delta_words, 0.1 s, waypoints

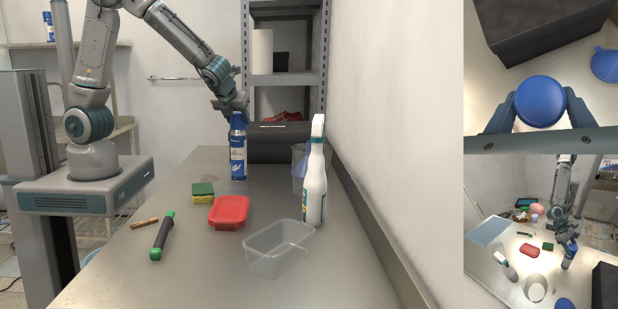R 19 197 1144, 28 74 60, 90 0 -43, 56. Camera 1306, -1 27 96, 100 2 0

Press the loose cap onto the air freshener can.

R down 15 tipaway 0 close 10
